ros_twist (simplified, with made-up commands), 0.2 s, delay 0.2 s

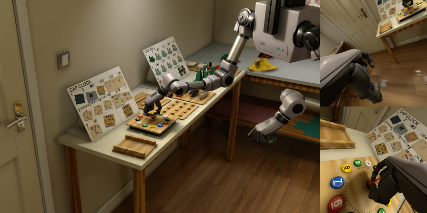R 573 -347 61, 0 0 -100, 90 -43 0, 2, tips 15 33 108, 22 56 110, 5 45 62, -12 43 55, -28 40 50. L 420 330 173, 0 0 -100, -87 50 0, 28, tips 16 -17 109, 24 -76 110, 5 -43 74, -11 -40 65, -27 -38 59. Base. Camera 1546 1363 1037, -47 -78 -42, -86 51 0

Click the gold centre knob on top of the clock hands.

right_twist: {linear: {x: -0.004, y: 0.003, z: -0.023}, angular: {x: 0.00, y: 0.00, z: 0.00}}
right_gripper: {position: 0.000}
right_thumb: {thumb_x: 0.000, thumb_y: 0.000, thumb_z: 0.000}
right_index: {index_x: 0.000, index_y: 0.000, index_z: 0.000}
right_middle: {middle_x: 0.000, middle_y: 0.000, middle_z: 0.000}
right_ring: {ring_x: 0.000, ring_y: 0.000, ring_z: 0.000}
right_little: {little_x: 0.000, little_y: 0.000, little_z: 0.000}
left_twist: {linear: {x: 0.000, y: 0.000, z: 0.000}, angular: {x: 0.00, y: 0.00, z: 0.00}}
left_gripper: {position: 0.028}
left_thumb: {thumb_x: 0.000, thumb_y: 0.000, thumb_z: 0.000}
left_index: {index_x: 0.000, index_y: 0.000, index_z: 0.000}
left_middle: {middle_x: 0.000, middle_y: 0.000, middle_z: 0.000}
left_ring: {ring_x: 0.000, ring_y: 0.000, ring_z: 0.000}
left_little: {little_x: 0.000, little_y: 0.000, little_z: 0.000}
cmd_vel: {linear: {x: 0.000, y: 0.000}, angular: {z: 0.00}}
